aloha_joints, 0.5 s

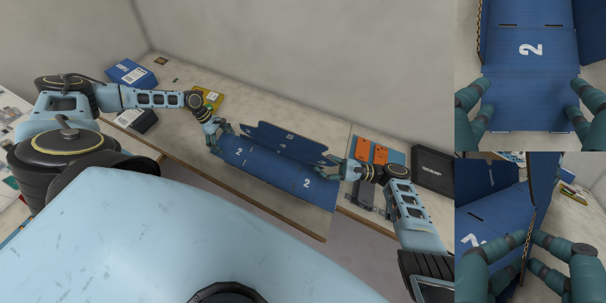R joints 34 33 -36 51 117 -92 -43, 467 -173 45, -18 94 -30, 87 29 39, 0, tips 19 -9 128, 19 7 128, -19 3 126, -19 -13 130. L joints 53 70 -83 105 105 -49 19, 399 206 27, 0 -57 -82, -100 0 0, 90, tips 19 53 131, 19 -53 131, -19 -53 132, -19 53 131. Torso joints 720. Base. Head 29 63. Camera 104 28 600, 40 22 -89, 48 -88 0
[0.917, 1.220, -1.446, 1.832, 1.840, -0.857, 0.326, 0.80, 0.019, 0.053, 0.131, 0.019, -0.053, 0.131, -0.019, -0.053, 0.132, -0.019, 0.053, 0.131, 0.591, 0.572, -0.636, 0.886, 2.046, -1.608, -0.757, 0.00, 0.019, -0.009, 0.128, 0.019, 0.007, 0.128, -0.019, 0.003, 0.126, -0.019, -0.013, 0.130, 0.720, 0.000, 0.000, 0.000, 0.499, 1.098]

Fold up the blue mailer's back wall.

[0.899, 1.203, -1.452, 1.804, 1.855, -0.844, 0.296, 0.81, 0.019, 0.053, 0.131, 0.019, -0.053, 0.131, -0.019, -0.059, 0.130, -0.019, 0.054, 0.131, 0.517, 0.680, -0.648, 1.183, 1.934, -1.482, -1.112, 0.00, 0.019, -0.009, 0.128, 0.019, 0.001, 0.126, -0.019, 0.003, 0.126, -0.019, -0.003, 0.126, 0.718, 0.000, 0.000, 0.000, 0.499, 1.097]
